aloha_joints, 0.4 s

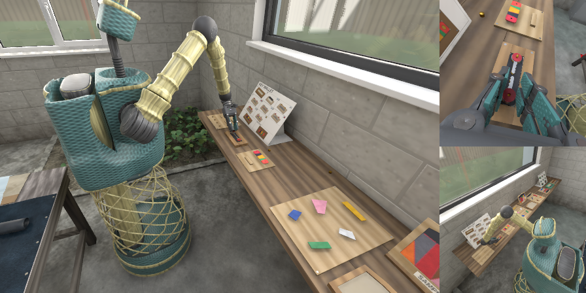R joints 135 -15 26 105 134 69 159, 633 -53 64, -6 -70 -71, -100 9 0, 23. Torso joints 597. Base. Camera 32 -1070 733, 36 74 -57, 90 -44 1
[2.364, -0.269, 0.454, 1.830, 2.337, 1.210, 2.769, 0.21, 0.597, 0.000, 0.000, 0.000]

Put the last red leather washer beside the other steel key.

[2.339, -0.234, 0.483, 1.831, 2.292, 1.237, 2.808, 0.15, 0.597, 0.000, 0.000, 0.000]
